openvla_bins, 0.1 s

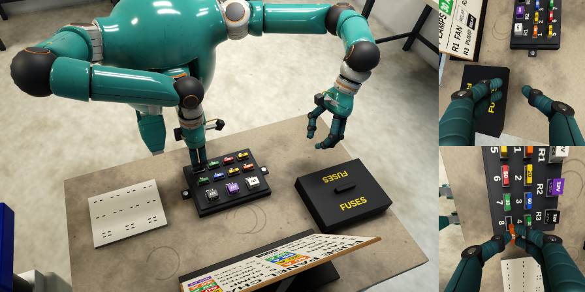R -65 42 881, 2 69 73, 34 68 -65, 2, tips 0 -8 144, 12 11 146, -12 11 146. L 264 -20 863, -30 81 51, -39 -59 71, 32, tips 0 25 146, 12 -24 147, -12 -24 147. Base. Camera 814, 1 -61 -79

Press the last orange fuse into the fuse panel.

128 128 129 128 128 128 0 128 128 128 128 128 128 128 128 128 128 128 128 128 128 128 65 128 128 128 128 128 128 128 128 128 128 128 128
